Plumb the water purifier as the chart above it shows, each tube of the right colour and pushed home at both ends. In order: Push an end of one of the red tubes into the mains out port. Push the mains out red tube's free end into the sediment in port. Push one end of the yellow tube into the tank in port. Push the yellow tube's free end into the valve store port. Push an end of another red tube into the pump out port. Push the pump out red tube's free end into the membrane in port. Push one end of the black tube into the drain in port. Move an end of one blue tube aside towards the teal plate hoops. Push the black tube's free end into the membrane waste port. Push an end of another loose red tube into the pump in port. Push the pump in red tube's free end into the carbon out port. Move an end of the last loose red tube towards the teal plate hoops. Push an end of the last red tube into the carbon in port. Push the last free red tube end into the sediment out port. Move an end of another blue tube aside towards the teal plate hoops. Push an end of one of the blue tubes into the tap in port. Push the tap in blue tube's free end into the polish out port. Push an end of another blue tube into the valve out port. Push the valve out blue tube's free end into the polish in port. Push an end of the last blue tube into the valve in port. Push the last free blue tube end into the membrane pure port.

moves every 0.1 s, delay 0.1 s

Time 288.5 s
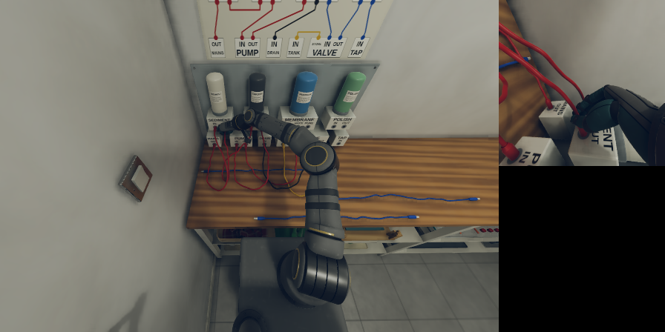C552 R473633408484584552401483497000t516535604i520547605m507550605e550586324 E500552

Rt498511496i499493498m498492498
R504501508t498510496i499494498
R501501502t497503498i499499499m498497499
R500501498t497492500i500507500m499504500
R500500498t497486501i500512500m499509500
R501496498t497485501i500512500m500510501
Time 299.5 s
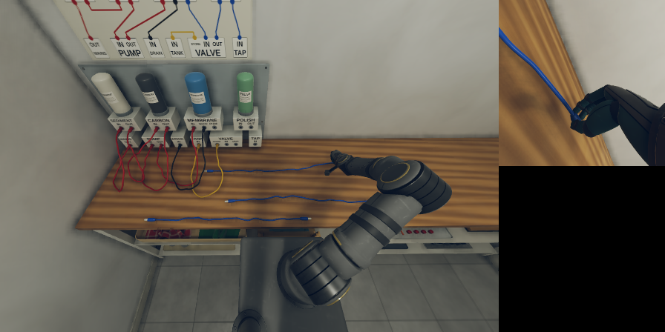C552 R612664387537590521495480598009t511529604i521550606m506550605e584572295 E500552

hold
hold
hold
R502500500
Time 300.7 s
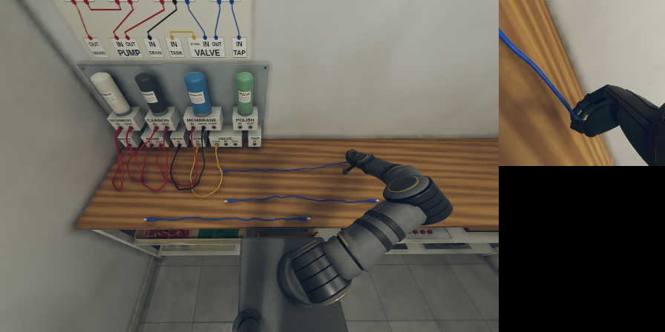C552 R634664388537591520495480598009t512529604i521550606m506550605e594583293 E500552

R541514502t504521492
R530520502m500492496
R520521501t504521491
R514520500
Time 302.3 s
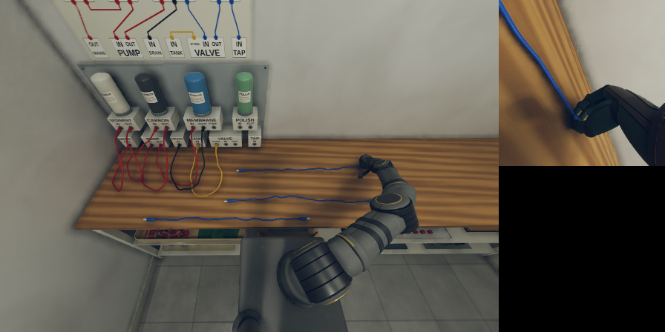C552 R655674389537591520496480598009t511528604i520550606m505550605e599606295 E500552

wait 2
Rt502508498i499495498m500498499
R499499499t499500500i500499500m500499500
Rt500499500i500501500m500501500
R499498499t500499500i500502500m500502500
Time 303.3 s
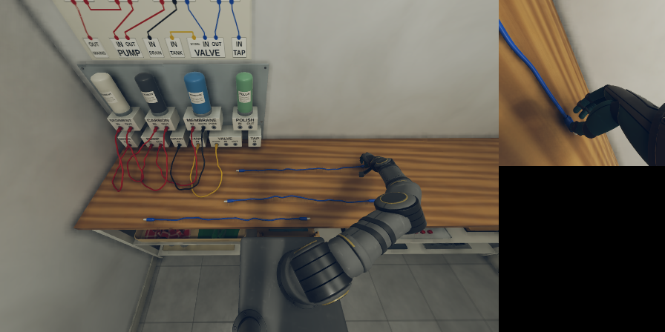C552 R653669388537591520496480598016t511525605i521553606m505553605e599602294 E500552

R472482498499496517500
R467488498499496520500t501498500
R458493498499496519500
R449494498500497516500
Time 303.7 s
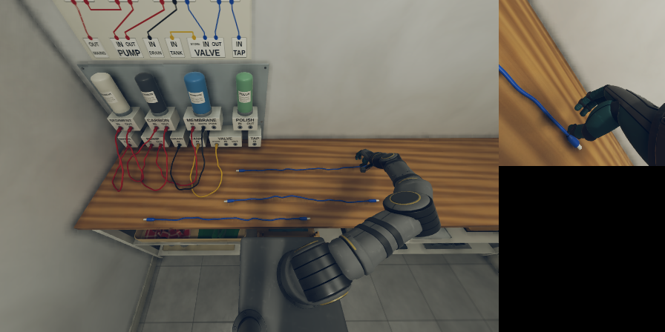C552 R642663387515597520497480598026t512520605i521559606m505558605e599595291 E500552

R442496498500498512500
R439497498500498509500
R438499498499498507500
R439499498499499506500
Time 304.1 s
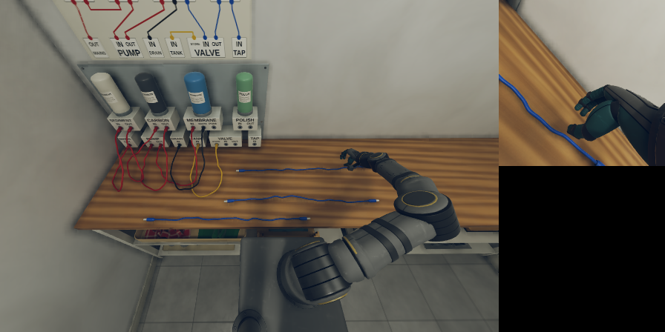C552 R620662386501598520497480598026t513520605i521559606m505558605e599587286 E500552

R439499498500499506500
R439498498500499506500
R439499498500498506500
R439499499499498506500
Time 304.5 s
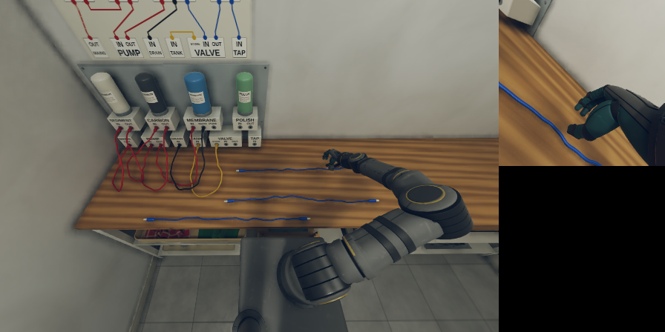C552 R597661385493598520497480598026t513520605i521559606m505558605e595579285 E500552

R439499499500499506500
R439499498500499506500
R439499498500499506500
R439499498499498506500
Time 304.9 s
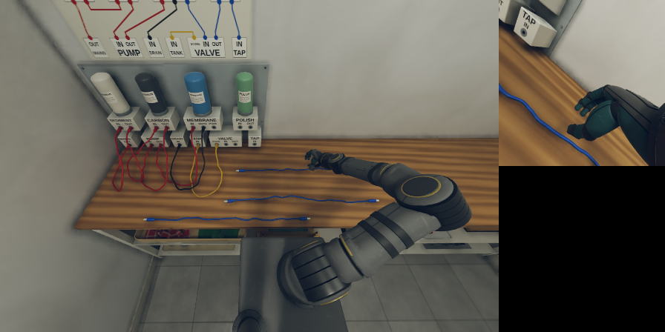C552 R574661384485597520497480598026t513520605i521559606m505558605e591574288 E500552

R439498498499499506500
R439499498500499506500
R439499498500499506500e488499515
R439499498500499506500
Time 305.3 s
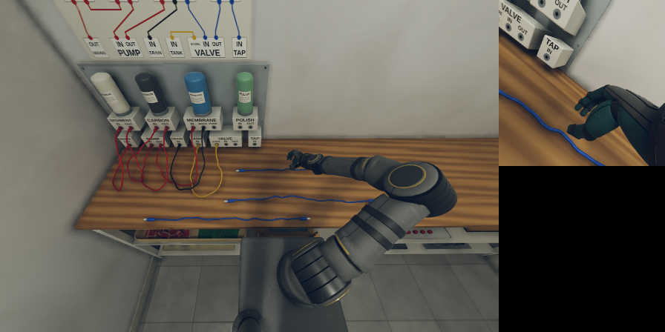C552 R551660384478596519498480598026t513520605i521559606m505558605e585570293 E500552

R439499498500498506500
R440499498500498506500
R440500499500499506500
R442501499500499507500
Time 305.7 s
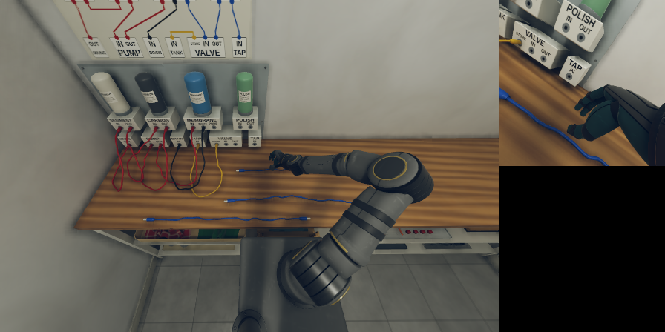C552 R528660383470594518497480598026t513520605i521559606m505558605e580571299 E500552

R447507498500498509500
R454512498500498511500
R466515499500498511500
R477514500500498510500
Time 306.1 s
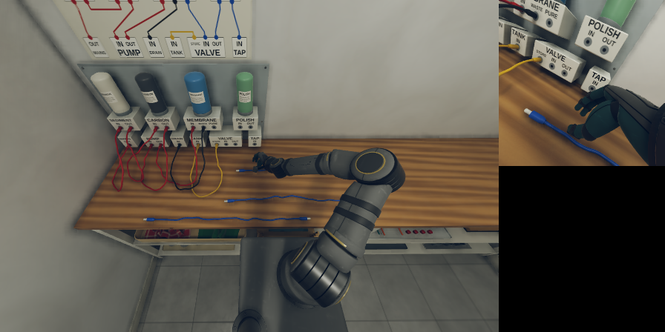C552 R508663382459590517498480598026t513520605i521559606m505558605e576576308 E500552

R488508500
hold
R499500500500500501500
hold
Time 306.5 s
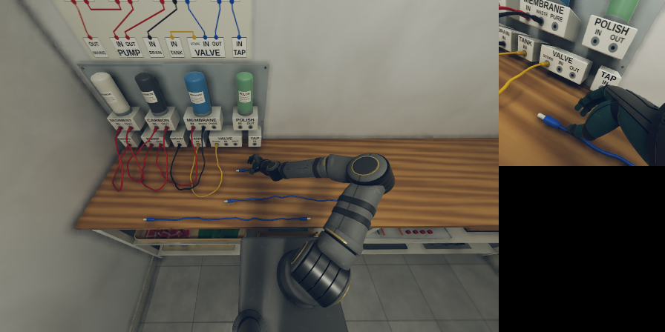C552 R503666382453587517497480598026t513520605i521559606m505558605e578584311 E500552

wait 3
R501500500
R502500500
hold
R501500500
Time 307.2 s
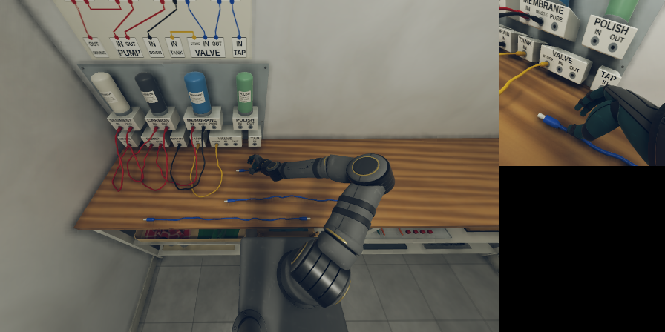C552 R503666382453586517498480598026t513520605i521559606m505558605e579585311 E500552

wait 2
R492505499500499500500t500502500i499498500m500498500e498507505
R483510499500498500500e494513510
R477515499500498500500e490517514
R477516498500498500500e489517514
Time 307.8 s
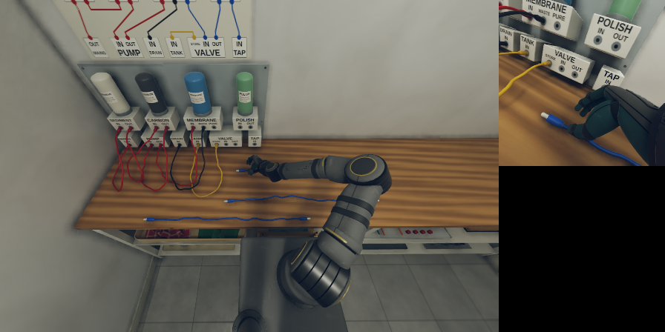C552 R500668381452586516497480598024t513521605i520558606m505557605e578587313 E500552

R484516498e492516511
R492514499500499500500e496514507
R498509500e499509503
hold
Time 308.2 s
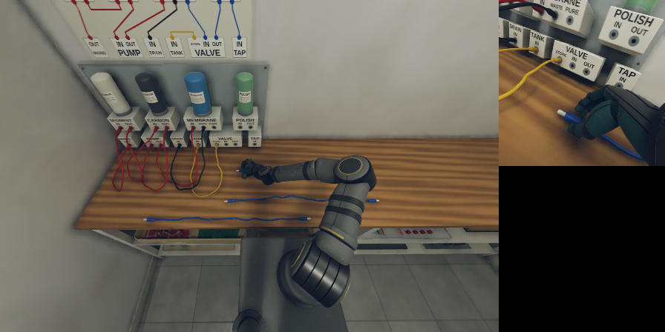C552 R494674381452586515495480598022t513522605i520557606m505557605e575593317 E500552

hold
Rt498497500
Rt497497500
Rt497499500i500495499m500498500
Rt498502501i500493500m500495500
hold
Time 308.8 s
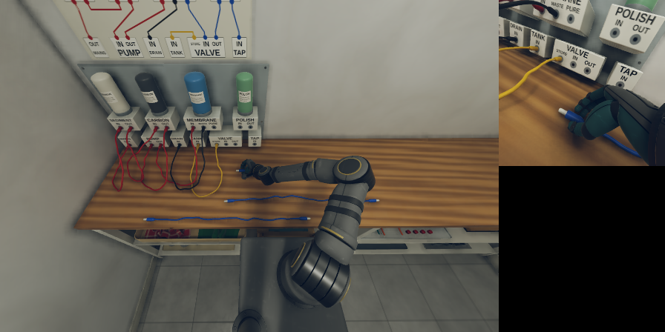C552 R494674381452586515494480598020t515524604i520556606m505556605e575593317 E500552

Rt498502501i500495500m500495500
Rt498504500i500493499m500495500
Rt498500500i500499499m500497500
Rt499507497i499495498m500497498
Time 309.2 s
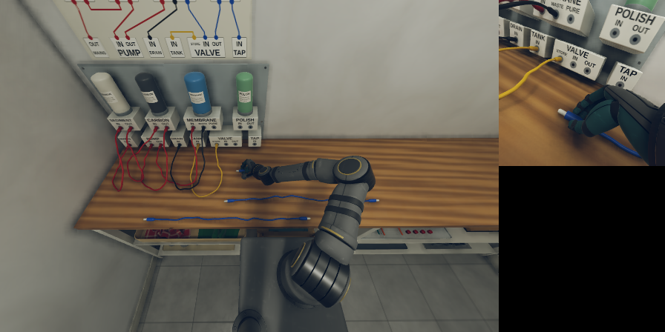C552 R494674381452586515494480598011t515526605i520549606m505551606e575593317 E500552

Rt500516494i498492497m500494496
Rt500522491i498489496m500491495
Rt500520492
hold
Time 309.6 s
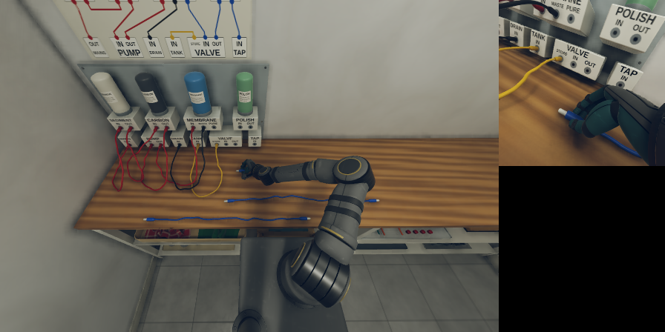C552 R494674381452586515494480598009t515528604i520549605m506550605e575594317 E500552

hold
R502490502500501500500
R504479503500503500500
R505469504499509500500t500516495i498491497m499493497
R506465504498515501500t500513496i499493498m499494498
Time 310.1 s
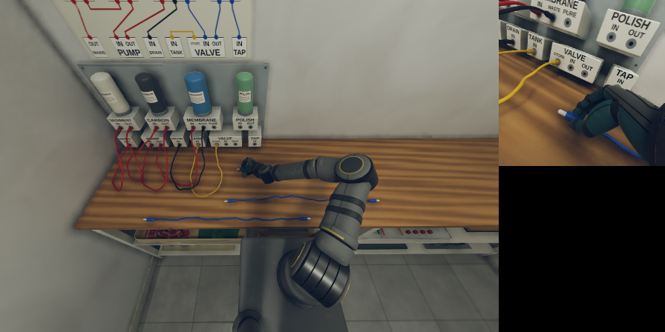C552 R495670381452586516497480598009t514528604i520549605m506550605e575591316 E500552

R505464504498520501500e486467492
R505465504498522502500i499493497m499494497
R505466504497522501500t501513495
R505467504497522502500
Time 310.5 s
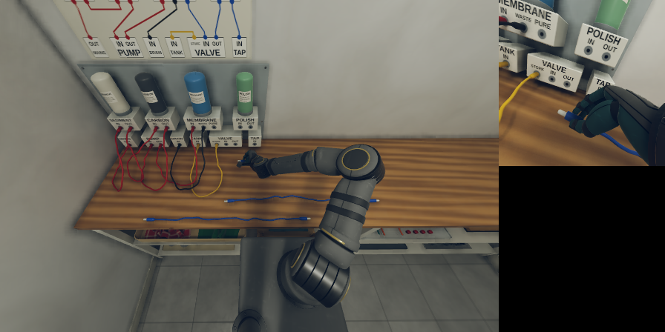C552 R497657383456586525522483596009t514528604i520548605m505551605e570578313 E500552

R506469504498522502500t501515495m500493497
R507473504498522502500t501513496
R508476504498522502500e488490497
R508479504498522502500e489494500
